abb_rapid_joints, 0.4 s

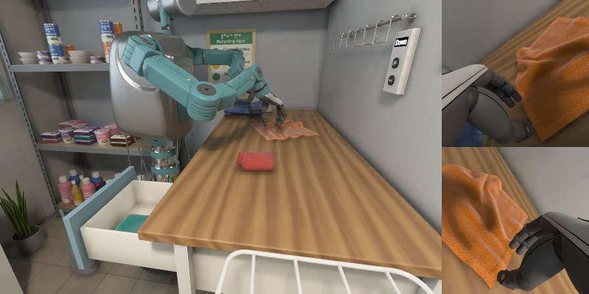R joints 66 26 -65 104 40 -77 41, 529 -49 915, 0 0 -100, 90 44 0, 40, tips 15 19 124, 21 74 126, 4 75 126. L joints 98 42 -106 128 44 -89 111, 457 173 918, 0 -1 -100, -95 -32 0, 40, tips 15 -19 124, 21 -74 125, 4 -75 125. Torso joints 291. Base. Camera 487 -1004 1163, -17 92 -36, 98 18 -2
T_ROB_R: MoveAbsJ [66.1,26.2,-65.0,103.7,39.7,-76.9,41.2], vmax, fine, tool0;
T_ROB_R: g_MoveTo 39.9;
T_ROB_R: Set_thumb [14.8,19.5,124.3];
T_ROB_R: Set_index [21.0,74.0,125.6];
T_ROB_R: Set_middle [3.7,74.7,125.7];
T_ROB_L: MoveAbsJ [97.6,42.1,-106.4,128.0,44.0,-88.8,110.6], vmax, fine, tool0;
T_ROB_L: g_MoveTo 39.9;
T_ROB_L: Set_thumb [15.3,-19.5,124.2];
T_ROB_L: Set_index [21.1,-74.3,125.5];
T_ROB_L: Set_middle [3.8,-74.5,125.3];
Set_torso [291.2];
Set_base [0.0,0.0,0.0];

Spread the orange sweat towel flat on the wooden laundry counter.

T_ROB_R: MoveAbsJ [65.5,25.5,-65.4,102.5,38.5,-76.2,41.6], vmax, fine, tool0;
T_ROB_R: g_MoveTo 40.0;
T_ROB_R: Set_thumb [14.9,19.2,124.3];
T_ROB_R: Set_index [21.0,74.1,125.6];
T_ROB_R: Set_middle [3.6,74.2,125.7];
T_ROB_L: MoveAbsJ [96.5,41.6,-106.9,126.7,42.8,-87.6,109.9], vmax, fine, tool0;
T_ROB_L: g_MoveTo 40.2;
T_ROB_L: Set_thumb [15.4,-19.2,124.2];
T_ROB_L: Set_index [21.0,-74.4,125.7];
T_ROB_L: Set_middle [3.9,-74.6,125.3];
